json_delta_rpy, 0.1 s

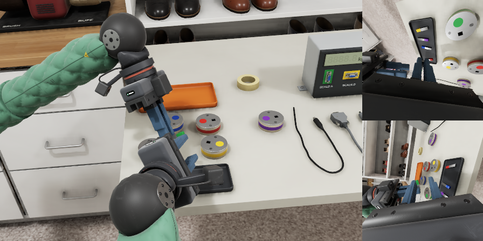R 504 557 119, 23 92 -31, 43 -38 -82, 31. L 462 618 107, 37 -37 -85, 32 91 -26, 7. Camera 552 13 585, -8 80 -59, 100 6 -5

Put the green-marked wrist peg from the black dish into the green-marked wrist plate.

{"left": {"position": {"x": 6.4, "y": -6.4, "z": -1.1}, "rotation": {"roll": -0.9, "pitch": -0.3, "yaw": 1.5}, "grip": 0.00}}
